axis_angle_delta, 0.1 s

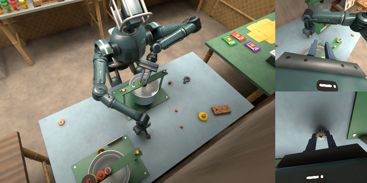R 580 -225 25, 0 0 -100, 9 -100 0, 32. L 385 -104 308, 47 -68 -56, -83 -56 0, 25. Base. Camera 839 -469 1061, -45 32 -84, 53 85 5

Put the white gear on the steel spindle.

right position: 0.0 0.1 4.6; rotation: 0.27 0.96 -0.03 0.2; gripper: 0.0
left position: 4.2 4.3 -2.5; rotation: 0.48 0.39 0.79 5.1; gripper: 2.7
